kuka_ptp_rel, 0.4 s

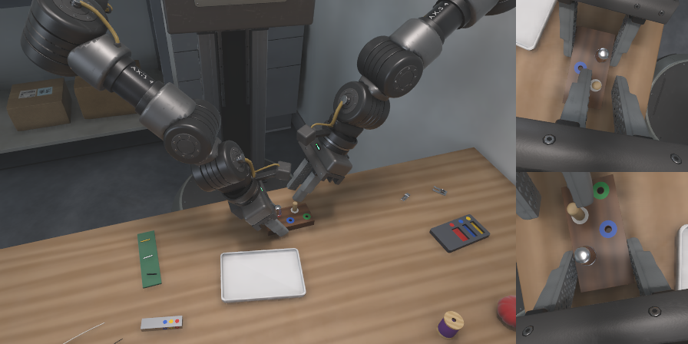R joints 89 11 -125 82 -25 16 70, 547 5 16, -6 52 -85, 99 12 1, 50. L joints 96 23 -120 101 -32 3 85, 528 48 77, 6 -50 -86, -99 -12 0, 22. Torso joints 679. Camera 1049 -128 650, -71 13 -69, 17 98 1

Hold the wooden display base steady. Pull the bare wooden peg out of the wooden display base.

R: PTP_REL {A1 -1.09, A2 0.65, A3 1.05, A4 -0.41, A5 1.51, A6 0.80, A7 -0.50}
R: GRIP(62.5)
L: PTP_REL {A1 -5.60, A2 4.52, A3 0.23, A4 -1.04, A5 6.99, A6 -0.17, A7 -6.96}
